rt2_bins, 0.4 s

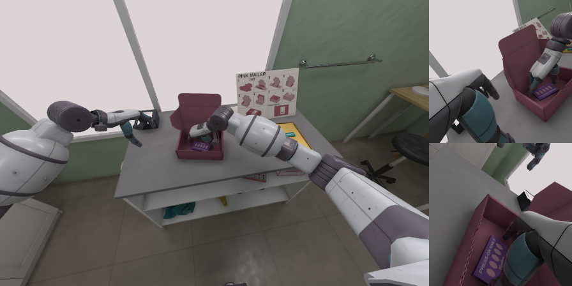R 734 -9 34, 16 -7 -98, 41 91 1, 71, tips 21 -4 153, 21 120 154, 9 55 92. L 700 234 177, 4 -27 -96, -86 49 -17, 59, tips 21 -4 154, 21 -112 155, 9 -54 93. Base. Head -8 49. Camera 204 -11 636, 65 -9 -75, -14 -99 0

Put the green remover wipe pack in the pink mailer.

0 128 127 175 142 158 130 101 128 128 128 128 128 128 128 128 128 128 128 128 128 128 128 129 128 128 128 128 128 128 128 128 128 128 128 128 128 128
